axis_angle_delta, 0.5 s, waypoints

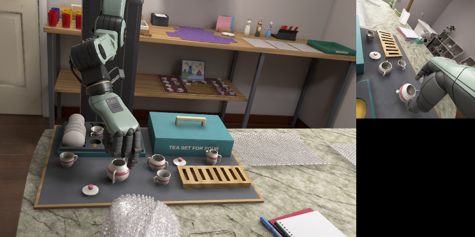R 713 -87 82, 0 0 -100, 87 50 0, 44, tips 19 13 149, 19 99 150, 8 53 89, -13 48 80. Base. Camera 1435 -238 557, -84 34 -43, 31 94 14

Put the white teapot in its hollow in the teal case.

position: 0.0 0.0 -3.5; rotation: 0.08 -0.65 -0.76 0.1; gripper: 4.4; thumb: 0.0 -0.1 0.0; index: 0.0 0.0 0.0; middle: 0.0 0.0 0.0; ring: 0.0 0.0 0.0
base: 0.0 0.0 0.0
